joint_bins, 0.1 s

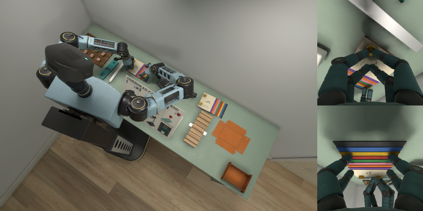R joints 73 42 -113 95 -84 25 53, 453 -74 790, 13 56 -82, -98 21 0, 69, tips 18 -43 131, 19 43 131, -19 44 131, -19 -44 131. L joints 73 22 -104 87 -105 65 91, 454 45 801, 3 -7 -100, 92 38 0, 4, tips 19 11 129, 19 -9 129, -19 -6 131, -19 4 131. Torso joints 727. Base. Camera -109 -419 2009, 27 12 -95, 35 -94 -2

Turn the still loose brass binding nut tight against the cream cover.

128 128 128 128 128 128 128 167 128 128 128 128 128 128 128 128 128 128 128 128 129 128 126 128 133 129 83 0 128 127 127 128 129 127 128 129 127 128 127 127 128 128 128 128
